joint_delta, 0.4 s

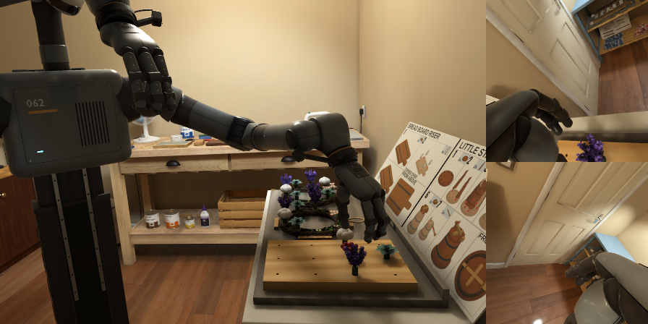R joints 103 42 -62 94 -106 96 -108, 501 65 429, 0 0 -100, 100 0 0, 96, tips 17 -13 122, 29 106 123, 6 107 125, -18 107 121. L joints 21 59 -15 91 56 -61 9, 634 429 142, 0 1 -100, -99 12 0, 56, tips 17 -10 124, 27 -83 124, 6 -83 124, -13 -40 67. Torso joints 709. Base. Camera 1076 -143 449, -81 54 -21, 57 82 -7

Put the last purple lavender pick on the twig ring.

R500500500499500500500500 L494472477473474535495499t500500500i500501500m500500500r500499500 B500500500
